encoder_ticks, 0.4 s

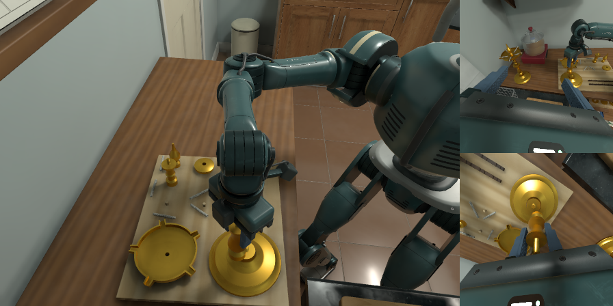R joints 96 21 -81 73 -88 102 -127, 536 -98 161, -1 -1 -100, -1 100 -1, 33. L joints 79 64 -16 131 -92 87 13, 386 218 419, 82 -44 -37, -56 -74 -37, 110. Torso joints 320. Base. Camera 740 126 667, -45 -55 -70, -79 62 1
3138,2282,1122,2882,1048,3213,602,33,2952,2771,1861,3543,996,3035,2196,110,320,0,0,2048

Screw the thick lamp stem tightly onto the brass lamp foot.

3131,2323,1128,2977,1059,3214,658,1,2951,2772,1862,3544,997,3035,2196,110,320,0,0,2048
